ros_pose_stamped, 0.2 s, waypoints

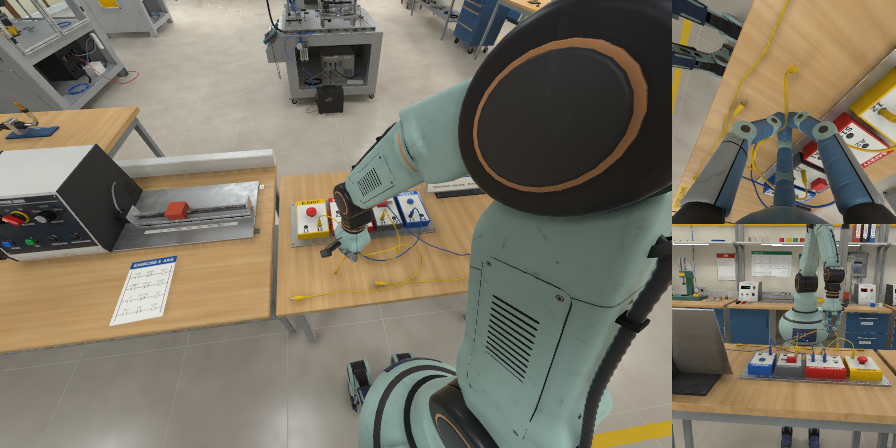R 352 113 125, 1 0 -100, 100 6 1, 0, tips 0 -4 147, 5 5 148, -6 5 148. Base. Camera 45 200 715, 58 -8 -81, -14 -99 0
pose: {position: {x: 0.3517, y: 0.1128, z: 0.1254}, orientation: {x: 0.684, y: 0.729, z: 0.001, w: 0.004}}
gripper: {position: 0.0000}
thumb: {thumb_x: 0.0000, thumb_y: -0.0044, thumb_z: 0.1473}
index: {index_x: 0.0050, index_y: 0.0051, index_z: 0.1478}
middle: {middle_x: -0.0057, middle_y: 0.0046, middle_z: 0.1476}
base: {forward: 0.0000, left: 0.0000, turn_left: 0.000}

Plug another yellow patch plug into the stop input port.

pose: {position: {x: 0.3498, y: 0.1071, z: 0.1044}, orientation: {x: 0.687, y: 0.726, z: 0.005, w: 0.001}}
gripper: {position: 0.0125}
thumb: {thumb_x: 0.0000, thumb_y: 0.0115, thumb_z: 0.1381}
index: {index_x: -0.0146, index_y: -0.0081, index_z: 0.1337}
middle: {middle_x: 0.0131, middle_y: -0.0073, middle_z: 0.1345}
base: {forward: 0.0000, left: -0.0001, turn_left: 0.000}
